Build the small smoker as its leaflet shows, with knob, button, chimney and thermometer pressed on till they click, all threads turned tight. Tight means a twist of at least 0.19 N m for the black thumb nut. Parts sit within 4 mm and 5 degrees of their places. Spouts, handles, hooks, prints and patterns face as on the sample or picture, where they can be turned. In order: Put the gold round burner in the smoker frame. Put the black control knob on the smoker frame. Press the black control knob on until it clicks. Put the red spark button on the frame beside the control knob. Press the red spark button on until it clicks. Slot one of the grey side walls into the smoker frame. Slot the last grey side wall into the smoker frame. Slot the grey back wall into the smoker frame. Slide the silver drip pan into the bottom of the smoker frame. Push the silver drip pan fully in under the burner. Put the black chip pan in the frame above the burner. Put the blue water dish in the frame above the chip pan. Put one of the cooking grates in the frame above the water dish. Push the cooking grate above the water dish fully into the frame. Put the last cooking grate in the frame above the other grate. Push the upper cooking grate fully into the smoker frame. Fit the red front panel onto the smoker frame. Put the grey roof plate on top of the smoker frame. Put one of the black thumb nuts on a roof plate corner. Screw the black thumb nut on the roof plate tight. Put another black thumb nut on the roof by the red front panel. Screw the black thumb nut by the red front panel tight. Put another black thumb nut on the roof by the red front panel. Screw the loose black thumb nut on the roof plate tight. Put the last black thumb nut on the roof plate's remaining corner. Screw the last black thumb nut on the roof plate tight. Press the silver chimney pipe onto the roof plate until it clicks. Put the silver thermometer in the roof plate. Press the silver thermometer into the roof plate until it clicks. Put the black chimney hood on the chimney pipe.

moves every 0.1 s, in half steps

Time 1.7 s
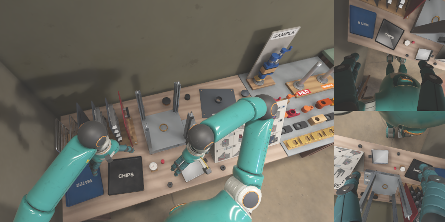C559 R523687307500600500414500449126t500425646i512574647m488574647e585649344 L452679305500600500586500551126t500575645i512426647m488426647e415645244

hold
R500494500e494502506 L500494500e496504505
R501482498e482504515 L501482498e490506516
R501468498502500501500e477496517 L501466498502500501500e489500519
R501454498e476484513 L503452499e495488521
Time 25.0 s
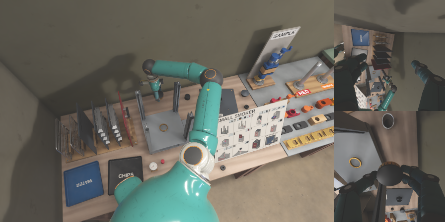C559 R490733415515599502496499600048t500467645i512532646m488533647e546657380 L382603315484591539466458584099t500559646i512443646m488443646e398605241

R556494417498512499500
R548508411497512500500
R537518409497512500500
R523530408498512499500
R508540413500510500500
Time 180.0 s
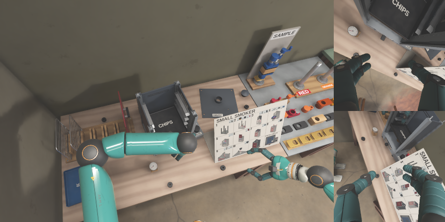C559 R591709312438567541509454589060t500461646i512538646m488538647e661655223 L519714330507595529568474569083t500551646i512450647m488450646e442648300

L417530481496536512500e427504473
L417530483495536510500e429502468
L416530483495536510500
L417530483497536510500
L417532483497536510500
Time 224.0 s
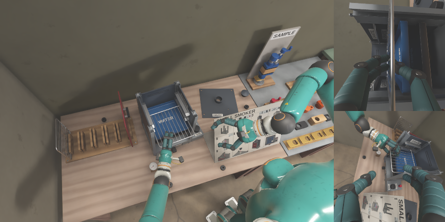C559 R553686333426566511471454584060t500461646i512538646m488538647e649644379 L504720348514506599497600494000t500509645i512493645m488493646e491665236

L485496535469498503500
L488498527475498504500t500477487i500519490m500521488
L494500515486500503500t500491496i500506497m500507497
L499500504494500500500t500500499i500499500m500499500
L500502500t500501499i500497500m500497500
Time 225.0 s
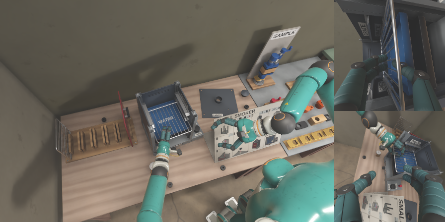C559 R553686333426566511471454584060t500461646i512538646m488538647e649644379 L502720354513524596495597476008t500514645i512488645m488489646e491661238

L507500481i500499501
L514498463t500501500i500498501e503486474
L520498446m500499501
L527498440m500499501
L528496447
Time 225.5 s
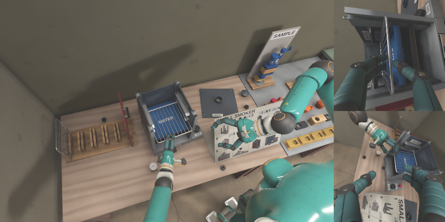C559 R553686333426566511471454584060t500461646i512538646m488538647e649644379 L507720342513524596495597476011t500515645i512487646m488486647e493658230

L529494462
L532488488
L531484509
L518486526
L503492533
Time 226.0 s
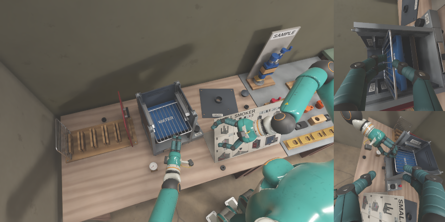C559 R553686333426566511471454584060t500461646i512538646m488538647e649644379 L513717342513524596495597476011t500515645i512487646m488486647e493657227

L493496536
L487498536t500500501
L487500534
L489500530
L493500519
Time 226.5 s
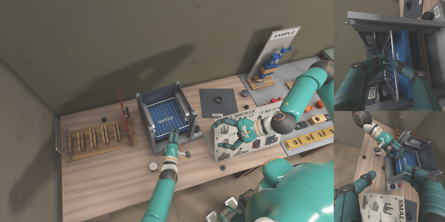C559 R553686333426566511471454584060t500461646i512538646m488538647e649644379 L510716351514524596495597476011t500515646i512487646m488486647e492659234

L495500507
hold
L500500500
hold
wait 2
L506498485
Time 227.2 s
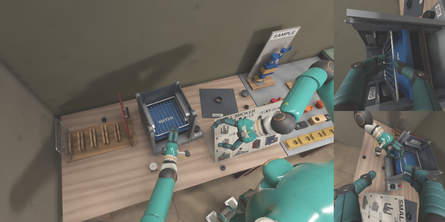C559 R553686333426566511471454584060t500461646i512538646m488538647e649644379 L510716351513524596495597476011t500515646i512487646m488486647e492659235

L513496466t500503500i500497501m500497500
L516494444e510482457
L511494430m500498500e514474445
L491494420i500499500e519476430
L472502415
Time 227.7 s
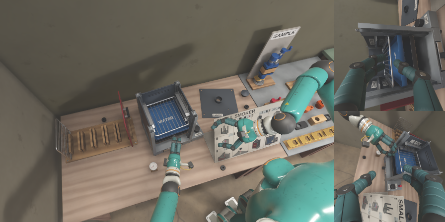C559 R553686333426566511471454584060t500461646i512538646m488538647e649644379 L512715336513524596495597476017t500518646i512484647m488484647e495654222

L462500413
L460498413
L463500416
L465502423
L472502443
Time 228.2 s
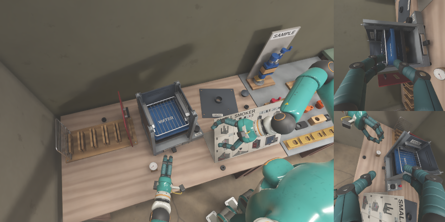C559 R553686333426566511471454584060t500461646i512538646m488538647e649644379 L502715315513524596495597476017t500518646i512484647m488484647e503648205

L484502462
L492500482
L496500492
hold
hold
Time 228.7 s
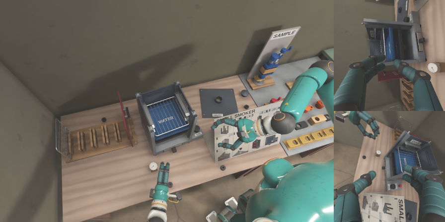C559 R553686333426566511471454584060t500461646i512538646m488538647e649644379 L499715308513524596495597477017t500518646i512484647m488484647e505647202

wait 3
B501502499
B502505497
B503509494
B504514490
B506520487
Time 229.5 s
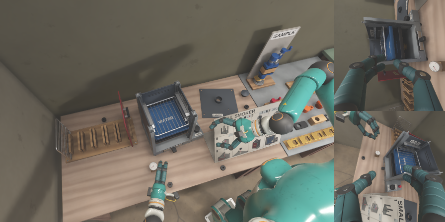C559 R551686333426566512473454584060t500461646i512538646m488538647e647644378 L496715309515524596495597477017t500518646i512484647m488484647e500647203

B507524484
B508527482
B510530480
B511533478
B511536476
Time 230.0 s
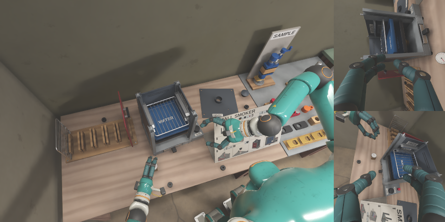C559 R540686335427566517478454586060t500461646i512538646m488538647e640644373 L484715315521524595493597477017t500518646i512484647m488484647e481647208

B512537475
B512537475
B512537476
B512536476
B512535476
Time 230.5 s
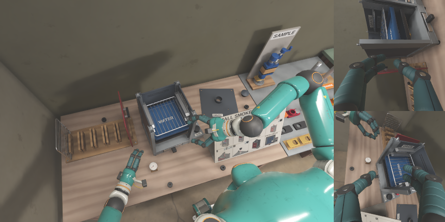C559 R528686337429566523486454588060t500461646i512538646m488538647e629644366 L470715322529524593491597478017t500518646i512484647m488484647e456647217

B511533478
B509530480
B508527482
B507523484
B506519487
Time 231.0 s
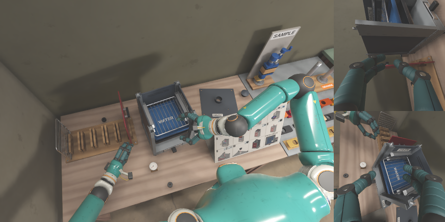C559 R516686341431566529493454588060t500461646i512538646m488538647e621644362 L457715330537524590489597478017t500518646i512484647m488484647e437647226

B504514491
B503509494
hold
hold
hold
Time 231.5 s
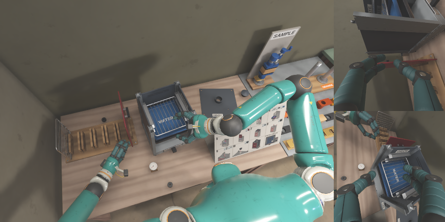C559 R513686342432566530495454589060t500461646i512538646m488538647e618644361 L454715333539524589489597479017t500518646i512484647m488484647e432647229

hold
hold
hold
hold
hold
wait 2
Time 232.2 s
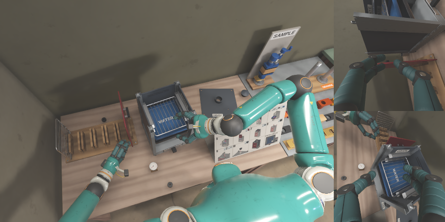C559 R513686342432566530495454589060t500461646i512538646m488538647e618644361 L455715333539524589489597479017t500518646i512484647m488484647e432647229

L478506498501498510500
L456510496502496522500
L438514495503496530500
L428516494505494535500
L424518494503494538500
